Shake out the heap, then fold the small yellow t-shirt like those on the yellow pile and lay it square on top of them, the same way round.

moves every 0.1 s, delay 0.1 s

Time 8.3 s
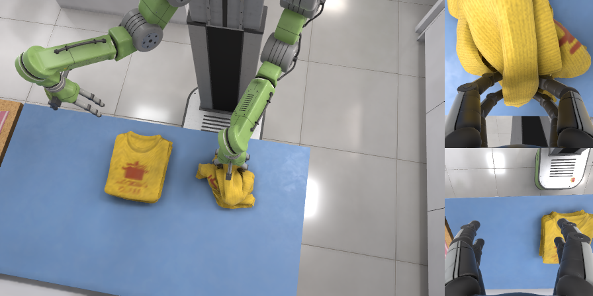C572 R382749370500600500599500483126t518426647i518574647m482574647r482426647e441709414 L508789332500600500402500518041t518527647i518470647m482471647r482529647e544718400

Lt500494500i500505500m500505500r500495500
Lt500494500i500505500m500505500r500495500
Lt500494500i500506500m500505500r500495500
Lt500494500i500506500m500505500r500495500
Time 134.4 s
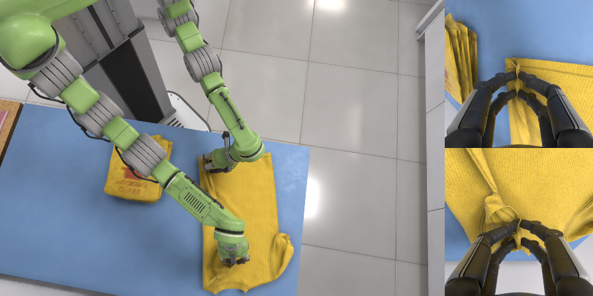C572 R510788252508596472600493504000t518494648i518508647m482508647r482493648e446719320 L489791330450586498586550504000t519505647i518489647m482489648r482505647e484731399

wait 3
Rt500522487i500469482m500469481r500531479 Lt500479487i500533480m500533480r500471480
Rt500505494i500488492m500488492r500512491 Lt500495495i500515491m500516491r500489491
Rt500485499i500511499m500511499r500488498 Lt500513499i500494498m500494498r500511498
Rt500481499i500520500m500520500r500479499 Lt500519500i500485499m500485499r500519499
Rt500477500i500524501m500523501r500476500 Lt500520501i500482501m500482501r500521501
Rt500487500i500515501m500515501r500484501 Lt500511501i500487501m500486501r500515501
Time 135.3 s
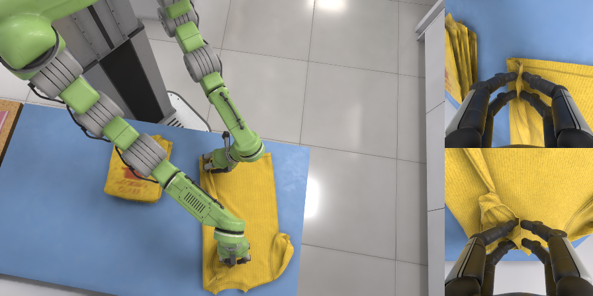C572 R510788252508596472600493504024t518479646i518519646m482519646r482481646e446719320 L489791330450586498586550504021t519519646i518482646m482483646r482517645e484731399

Rt500496500i500505500m500505500r500495500 L500499501t500503501i500496501m500495501r500505501
Lt500499500
Rt500504500i500494499m500493499r500507499 Lt500497499i500504499m500505499r500496499
Rt500509498i500485497m500485496r500515496 Lt500493498i500510497m500512497r500489497
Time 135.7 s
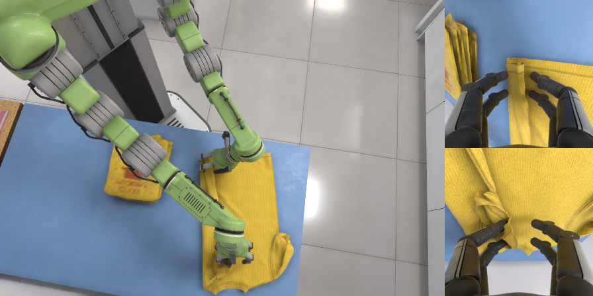C572 R510788252508596472600493504040t518472646i518528646m482528646r482472646e446719320 L489791330450586498586550504034t519525647i518475647m482475647r482526647e484731399

Rt500500501i500500501m500500501r500499500 Lt499500500i500499500m500501500r500499500
Rm500505501r500495501 Lt500502501i500497501m500497501r500502501
Rt500495501i500508502
hold
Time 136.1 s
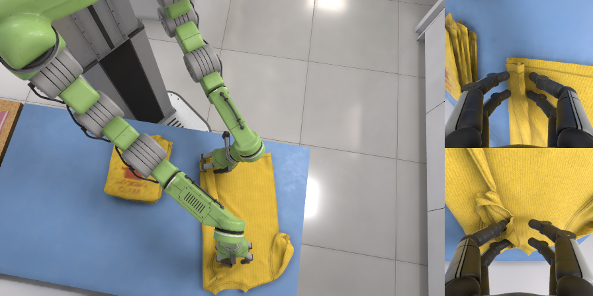C572 R510788252508596472600493504038t518473647i518526647m482527646r482473646e446719320 L489791330450586498586550504033t518525647i518476646m482476647r482524646e484731399

hold
Lr500501500
hold
Rt500496500i500504500m500504500r500496500 L499499501500500499500t500503500i500496500m500496500r500504500
R497497502t500490500i500510500m500510500r500490500 L498499501500500497500t500509500i500491500m500491500r500509500
R496495504501500501500t500485500i500515500m500515500r500485500 L497498501500500495500t500513500i500487500m500487500r500513500
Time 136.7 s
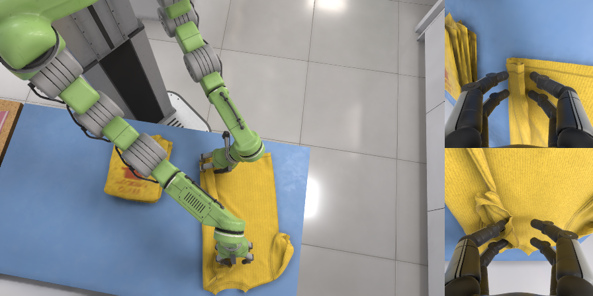C572 R510788252508596472600493504043t518470646i518529647m482530646r482471646e446719320 L489790330451587498587549504037t519526647i518474647m482474647r482526647e483731399

R495494504t500485500i500516500m500516500r500484500 L496498501500500494500r500510500
R495493504 L496498501500500493500
R495494504501500501500t500495500 L497498501500500494500
R496494503 L497498501500500494500
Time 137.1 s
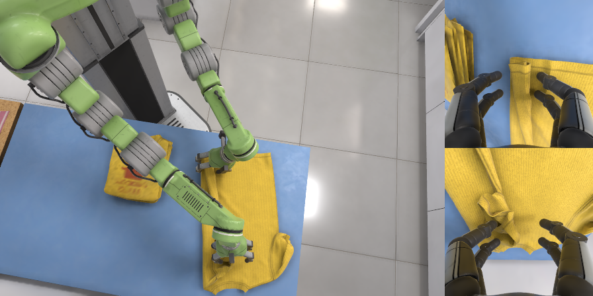C572 R508786254507596473600493504075t518454647i518545647m482546647r482455646e445719321 L488790330459591498591541504059t519538647i518463646m482463647r482537647e480731401

R496495503 L497498501501500494500
R495495504501500501500 L497498500501500494500
R496493504 L496498500500501494500
R495494504 L496498501500501494500
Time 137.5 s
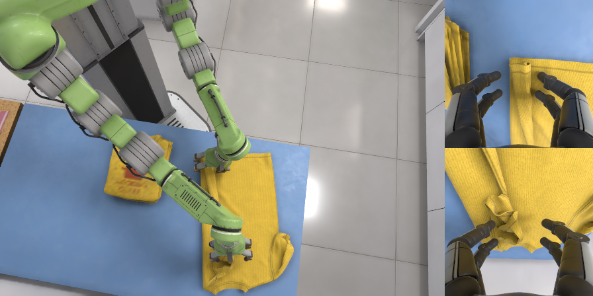C572 R507783255506596474600495504077t518453647i518547647m482547646r482453646e444719322 L487789330467595499594533504060t519538647i518462646m482462647r482537647e478732402

R495495504501499501500 L497498501500500494500
R495496504 L497498501500500493500
R495502504 L497501502500500491500
R495508503 L497503501500500490500
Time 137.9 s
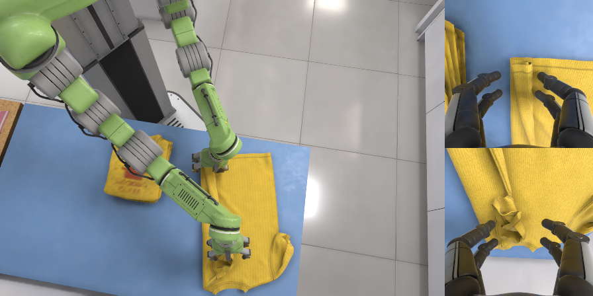C572 R505782256506597475600495505077t518453647i518547647m482547646r482453646e443720323 L486789330477597499597523504060t519538647i518462646m482462647r482538647e475733404

R495510503 L497504502501500490500
R494510503 L497504502501500489500
R495509503 L497504502500500489500
R497508503 L499503502500500491500
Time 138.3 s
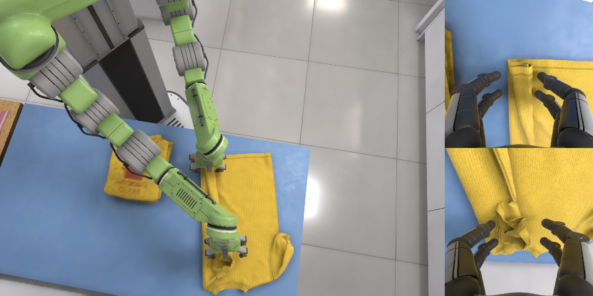C572 R503787257505597475600496505077t518453647i518547647m482547646r482453646e441723324 L486791330493600500600507504060t519538647i518462646m482462647r482538647e472735406

R502505503 L504501502500500495500
R508501502499500499500 L509500501
R510499502 L511500501
R510499502499500499500 L511500501
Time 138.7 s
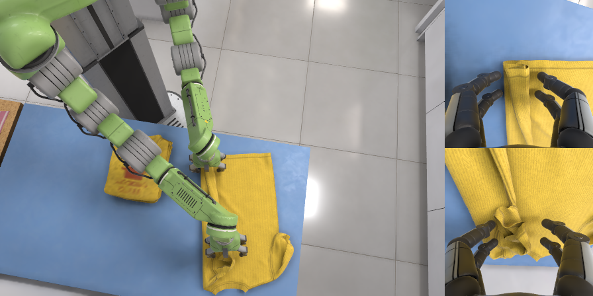C572 R505789258506597475600495505077t518453647i518547647m482547646r482453646e443722324 L488792330500600500600500504060t519538647i518462646m482462647r482538647e472735406

R510499502498500499500 L510500502
R510499502 L510500502
R509499502499500498500 L511499501
R510499501499500498500 L511499501
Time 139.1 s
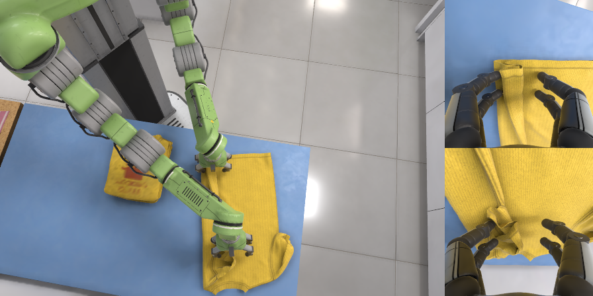C572 R510789258507596473600494505077t518453647i518547647m482547646r482453646e445721323 L493792331500600500600500504060t519538647i518462646m482462647r482538647e473735405

R510499501499500499500 L511500502
R512498501498500498500 L512500502
R512499502 L513500501
R511498502498499499500 L513499501
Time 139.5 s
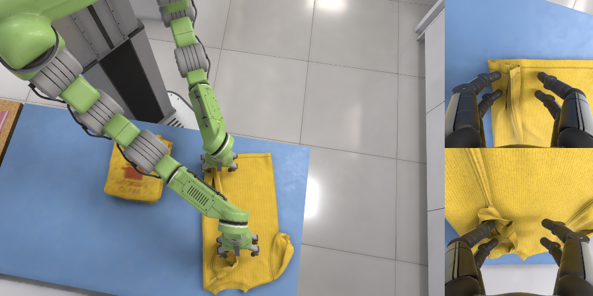C572 R515789258509595471600492505077t518453647i518547647m482547646r482453646e448719323 L499792331500600500600500504060t519538647i518462646m482462647r482538647e475735404

R511498501498499499500 L513499501
R511499501498500498500 L513500502
R511498501 L512500502
R511499501499500498500 L512499501
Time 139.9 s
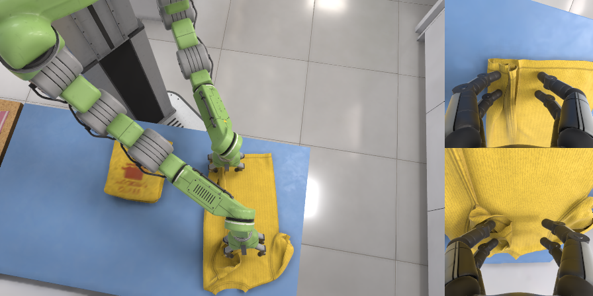C572 R520789258511594469599490506078t518453647i518547647m482547646r482453646e452717323 L505792331499600500600501504060t519538647i518462646m482462647r482538647e477735403

R512498501498500498500 L513499501
R511499501498500499500 L513500501
R511498500498500499500 L513500501
R510496501498500498500 L512497502
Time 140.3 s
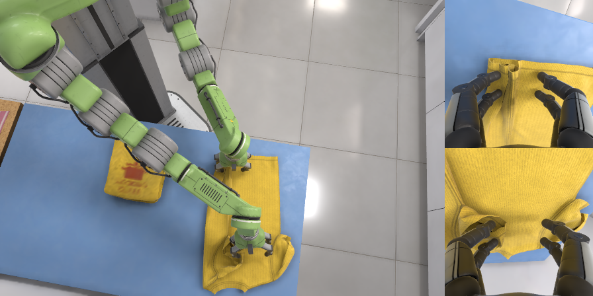C572 R526788258513593467599489506078t518453647i518547647m482547646r482453646e456713322 L510792331499600500600501504060t519538647i518462646m482462647r482538647e480735402

R506489502 L509490502
R503483503 L507484501
R502481502 L506481501
R502482502 L507481501
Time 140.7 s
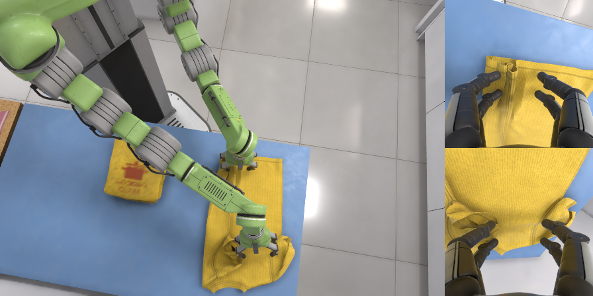C572 R529784258514593465599487506078t518453647i518547647m482547646r482453646e457711322 L515788331500600500600500504060t519538647i518462646m482462647r482538647e481733401

R502483502 L507482501
R502485502 L506485501
R500491502 L503491501
hold
